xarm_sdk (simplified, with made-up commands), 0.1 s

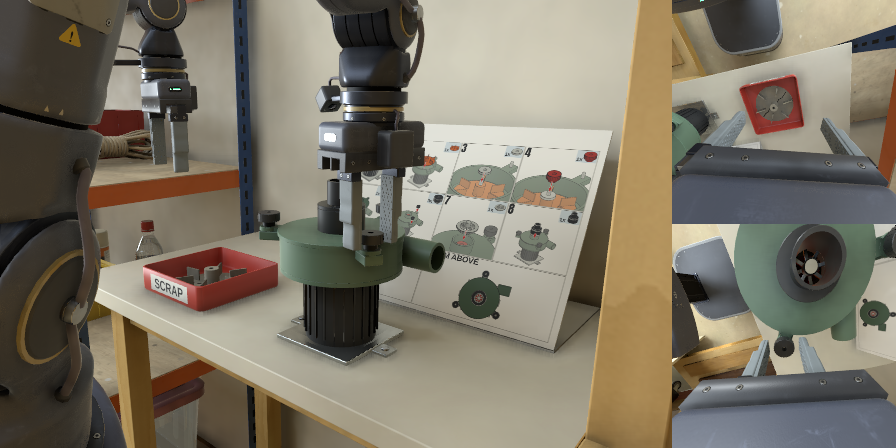R 428 -197 161, 0 0 -100, 99 -14 0, 42. L 417 205 211, 0 0 -100, 24 97 0, 110. Base. Camera -8 -564 304, 70 68 -23, 69 -72 0
right.set_servo_cartesian([428.5, -197.1, 161.3, -179.8, 0.0, 81.9])
right.set_gripper_position(323)
left.set_servo_cartesian([417.4, 205.2, 210.7, -179.8, 0.3, 165.9])
left.set_gripper_position(847)
base.move(0.0, 0.0, 0.0)

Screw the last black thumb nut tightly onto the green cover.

right.set_servo_cartesian([429.3, -199.5, 177.4, -179.8, 0.0, 83.7])
left.set_servo_cartesian([417.3, 205.3, 210.7, -179.8, 0.2, 165.9])
